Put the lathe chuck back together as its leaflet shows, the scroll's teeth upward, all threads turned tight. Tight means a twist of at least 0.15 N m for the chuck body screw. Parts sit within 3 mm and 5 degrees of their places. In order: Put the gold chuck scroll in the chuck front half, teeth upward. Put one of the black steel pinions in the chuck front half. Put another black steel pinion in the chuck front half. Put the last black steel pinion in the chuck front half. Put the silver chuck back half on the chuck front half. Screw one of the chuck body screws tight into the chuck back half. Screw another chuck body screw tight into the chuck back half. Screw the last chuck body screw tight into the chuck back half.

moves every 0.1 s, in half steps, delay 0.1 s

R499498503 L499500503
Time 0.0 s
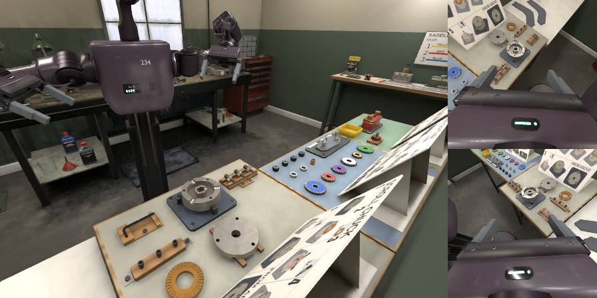C530 R395551386581557510507507400110e293546429 L496543448475568431404495529110e510530566

R499494503 L499494503
R499482503e500482500 L499480503e502482499
R499464503e500466500 L499464503e502466499
R499452503e501456497 L499454503e505460497
R499454503e501458497 L499456503e507462496
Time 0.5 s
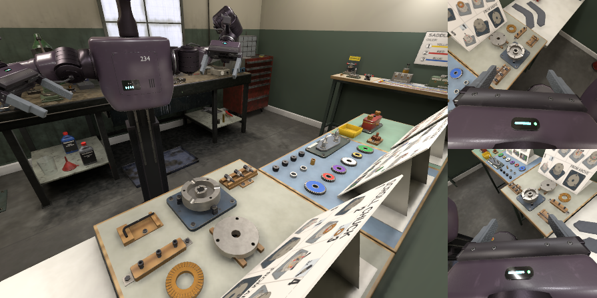C530 R395543386581557510507507400110e293540429 L496536448475568431404495529110e511524565

R498458501e501460497 L498458501e503460498
R498462501e502464499 L498462501e502462499
R499462503e500462500 L499462503e502462499
R499460503e500460500 L499460503e500460500
R499466503e498464501 L499466503e499462503
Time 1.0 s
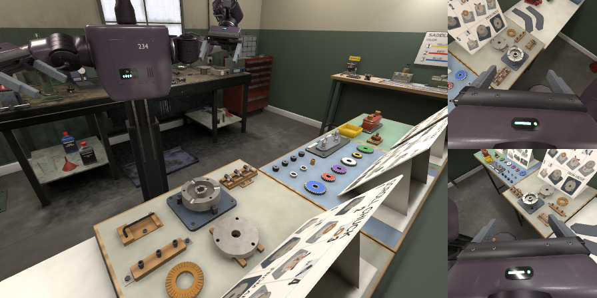C530 R395533386581557510507507400110e293531429 L496526448475568431404495529110e511516565

R499480503e498472504 L499480503e496468505
hold
hold
L499500503
hold
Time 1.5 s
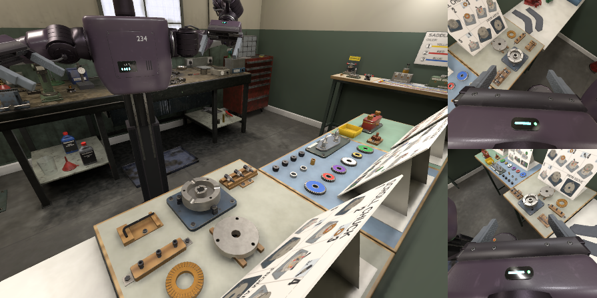C530 R395530386581557510507507400110e293526429 L496522448475568431404495529110e510509566

hold
B504499503
B513498510
B524497519
B535495526
B544494532
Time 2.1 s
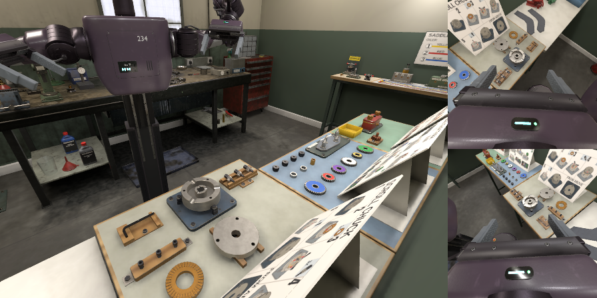C530 R401529381581557513511506401110e300525414 L500522446478567429403495525110e510509562

B549494536
B549494538
B546494536
B541495531
B532496525
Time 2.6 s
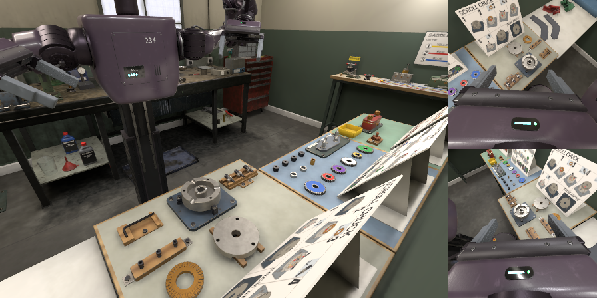C530 R426531356579557523523507403110e317525383 L515522433487568428401494513110e510509553

B521498517
B509499508
hold
hold
hold
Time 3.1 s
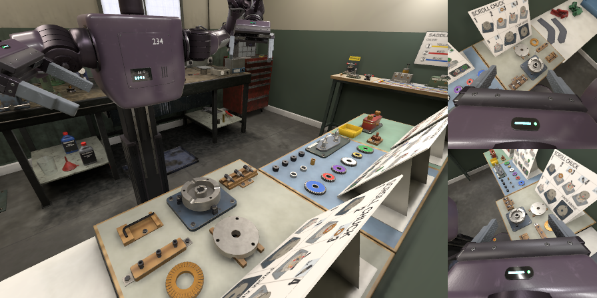C530 R436530349577557527529507404110e327526369 L522522431491568427400495507110e509510550

hold
hold
hold
hold
hold
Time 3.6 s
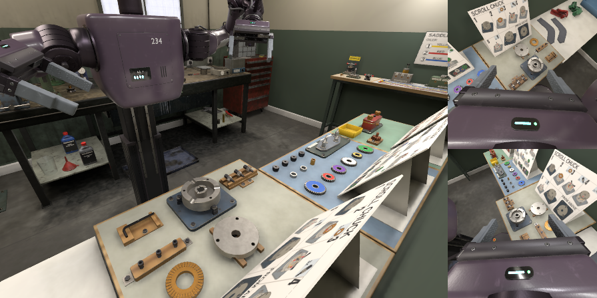C530 R437530349577557527529507404110e327525369 L522522431491568427400494507110e510509549

hold
hold
L503502498
L509508492501494504500
L517518482499488510500e524506486
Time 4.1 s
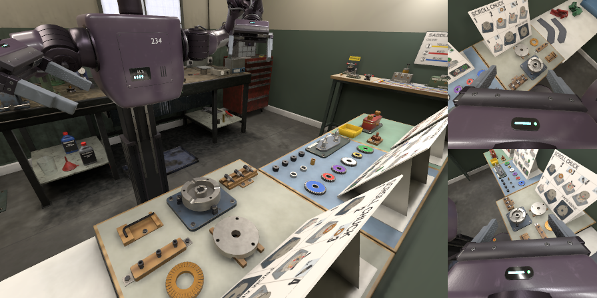C530 R436530349577557527529507404110e327525369 L522523431491568427400494507110e511509549

L525532473500482514500e539512479
L533548466505476518500e551510468
L537566458509470521500e558508457
L538584453512466521500e563512451
L534600453515464519500e565514442
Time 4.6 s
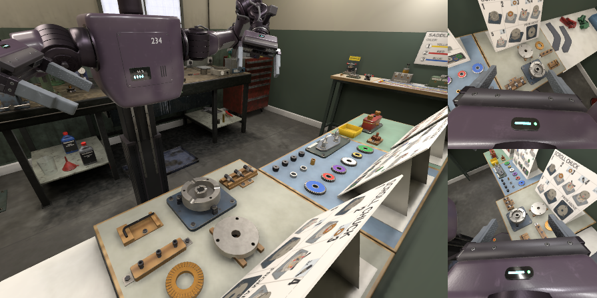C530 R436530349577557527529507404110e327526369 L530534422495569428403480487110e521511542

L527614461520462516500e565516432
L519624471526462509500e564514426
L514628481528464503500e558516421
Re499496498 L509622492527468497500e550514421
L506612501525474491500e543510423
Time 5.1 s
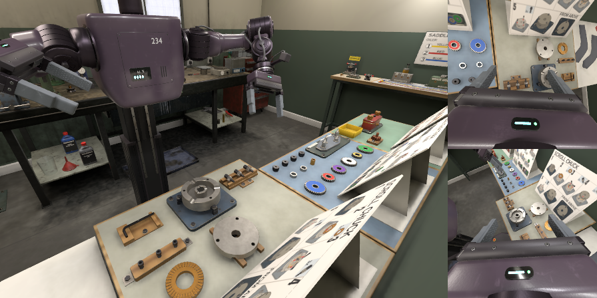C530 R436530349577557527529507404110e327525369 L537569411509584447418476448110e541516520

L507594507521480484500e534508432
L505578511518484483500e528508438
L503558512514488486500e521506445
L503540512511492488500e514504457
L501522509506496491500e508504473
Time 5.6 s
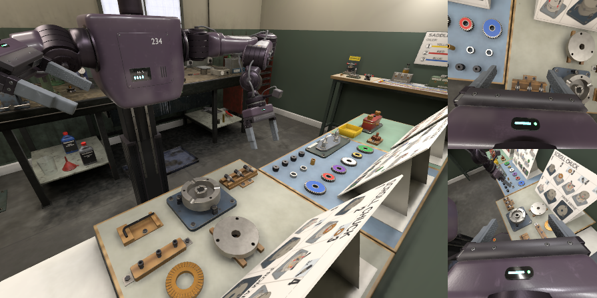C530 R436530349577557527529507404110e327525369 L539591413527589464426495433110e547518506

L499508506e502504489
Le501502497
hold
hold
hold
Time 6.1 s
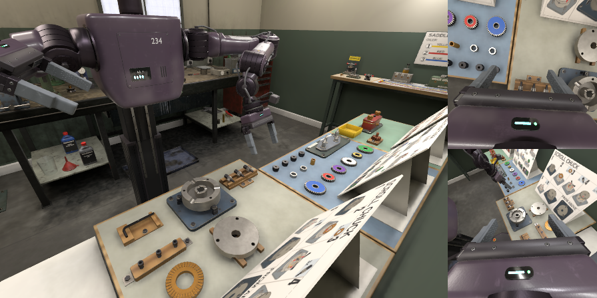C530 R436530349577557527529507404110e327525369 L539594414531589467427500432110e548518503

hold
hold
L499498503
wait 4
R500500500
R500502500503502501500
R502504499503504501500
R502506496503506501500e503508498
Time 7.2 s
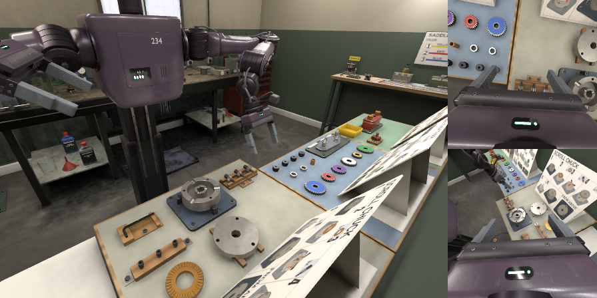C530 R437531348578557527527508404110e327526369 L539594414531589467427500432110e548518503

R504508495504506499500e504508495
R506510494506506501500e506506494
R507512493506508501500e506508494
R509512492507510500500e505512497
R511516491510512501500e505512497
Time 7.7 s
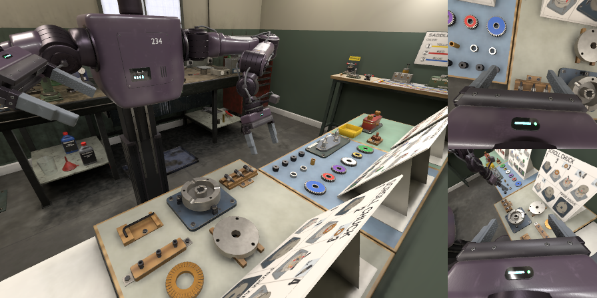C530 R439534346579556524520514403110e328529368 L539594414531589467427500432110e548518503

R512518489510512501500e507512496
R513520491510510501500e509512492
R516520492510512501500e511514491
R519522492511512502500e512514489
R523524494514512503500e514514488
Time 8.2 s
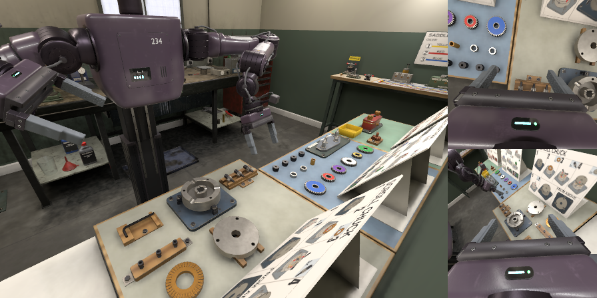C530 R443539343581555522510523403110e330533367 L539594414531589467427500432110e548518503

R526526495514512503500e516516487
R528528498512512504500e517516486
R531528499512512504500e519516485
R534528501514512503500e521514484
R537530504512510504500e524514482
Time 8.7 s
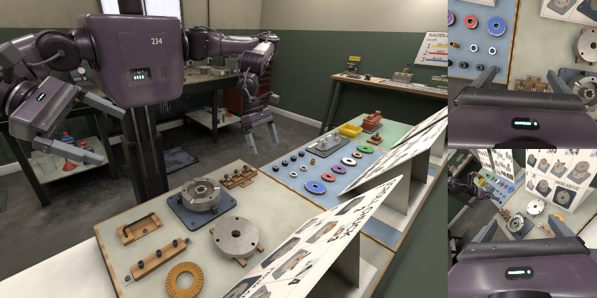C530 R452548341581555520497537407110e336539363 L539594414531589467427500432110e548518503

R537532509512510507500e527512479
R541530511512510507500e529512478
R542532513512510507500e530510477
R542532515511510509500e531506474
R541532518509508511500e537506473
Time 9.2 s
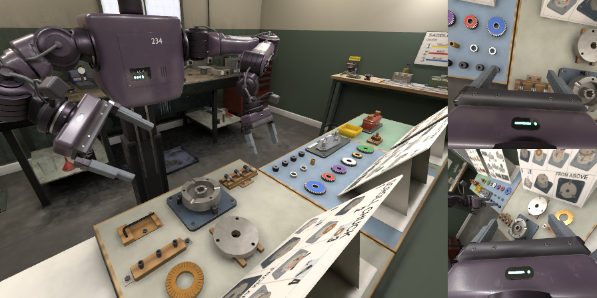C530 R464558344579558519486547413110e343541357 L539594414531589467427500432110e548518503

R539534519507508510500e534500475
R538534520505508511500e535496474
R536534522504508514500e542498472
R535536520503508512500e540492473
R529536519502508513500e537486476
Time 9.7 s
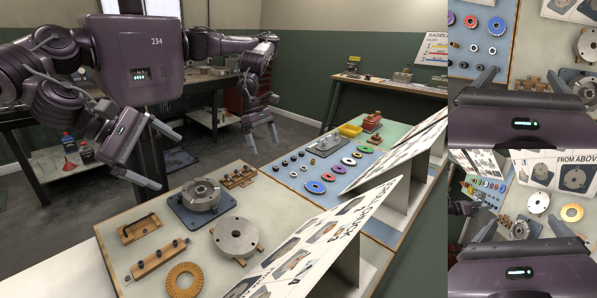C530 R475567349573566516474549417110e353540350 L539594414531589467427500432110e548518503

R523536516498508516500e538482474
R519536511496510515500e537478476
R514536507494510513500e534480479
R509536503493510514500e534474479
R506536498491510516500e534470479
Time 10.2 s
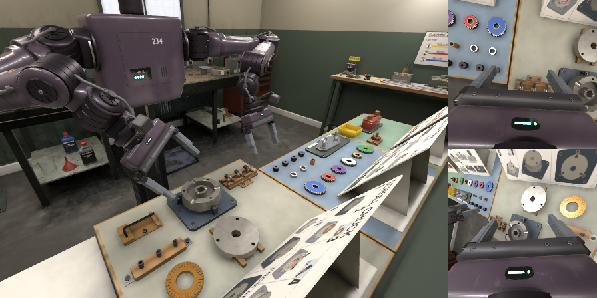C530 R481578351564576507460542418110e362534344 L539594414531589467427500432110e548518503

R502532492490512514500e529470483
R497530488489512512500e526466485
R492528484489512512500e526468488
R488526479487512513500e523468487
R486524476486512512500e525468491
